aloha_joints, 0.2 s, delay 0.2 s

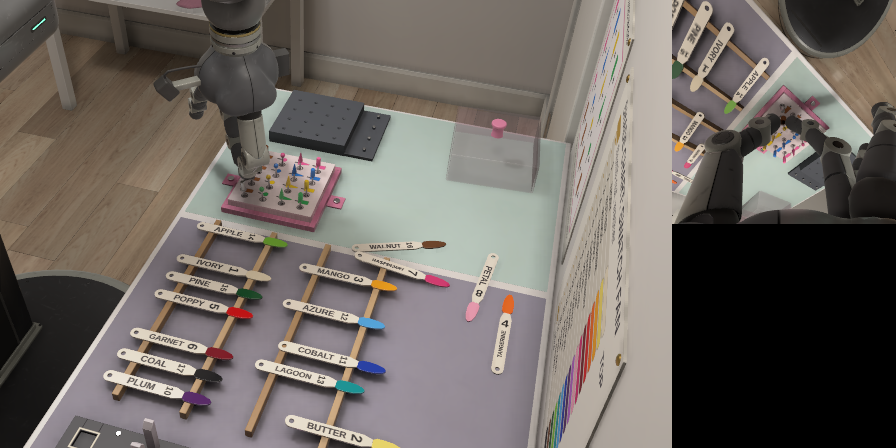R joints 0 24 4 126 -9 36 -135, 476 33 85, -2 3 -100, -63 78 3, 6, tips 0 -17 176, 30 115 164, 0 12 178, -30 119 162. Torso joints 759. Base. Camera 799 -741 739, -18 71 -68, 96 26 3
[0.001, 0.414, 0.068, 2.205, -0.156, 0.626, -2.351, 0.04, 0.000, -0.017, 0.176, 0.030, 0.115, 0.164, 0.000, 0.012, 0.178, -0.030, 0.119, 0.162, 0.759, 0.000, 0.000, 0.000]

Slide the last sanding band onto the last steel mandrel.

[-0.001, 0.419, 0.064, 2.208, -0.158, 0.622, -2.347, 0.01, 0.000, -0.016, 0.175, 0.030, 0.115, 0.164, 0.000, 0.010, 0.177, -0.030, 0.120, 0.161, 0.759, 0.000, 0.000, 0.000]
